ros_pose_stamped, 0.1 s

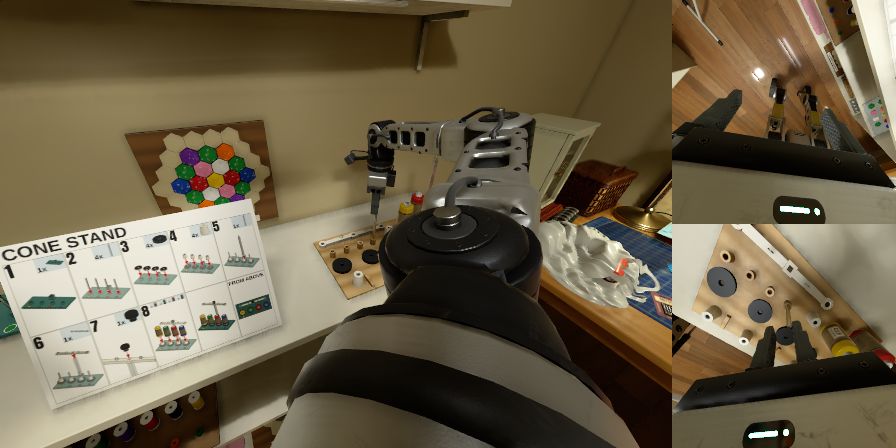R 229 -699 152, 0 0 -100, 19 -98 0, 24. L 340 149 309, 0 0 -100, 0 -100 0, 110. Base. Head -66 35. Camera 76 -80 538, 33 -74 -58, -91 -41 0
right_pose: {position: {x: 0.2289, y: -0.6990, z: 0.1519}, orientation: {x: -0.995, y: -0.097, z: -0.001, w: 0.001}}
right_gripper: {position: 0.0241}
left_pose: {position: {x: 0.3399, y: 0.1485, z: 0.3094}, orientation: {x: -1.000, y: 0.000, z: 0.000, w: 0.000}}
left_gripper: {position: 0.1100}
base: {forward: 0.0000, left: 0.0000, turn_left: 0.000}
head: {pan: -1.148, tilt: 0.619}

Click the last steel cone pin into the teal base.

right_pose: {position: {x: 0.2247, y: -0.7063, z: 0.1519}, orientation: {x: -0.995, y: -0.101, z: 0.003, w: -0.001}}
left_pose: {position: {x: 0.3400, y: 0.1486, z: 0.3094}, orientation: {x: -1.000, y: 0.000, z: 0.000, w: 0.000}}
base: {forward: 0.0002, left: 0.0001, turn_left: 0.000}
head: {pan: -1.146, tilt: 0.619}
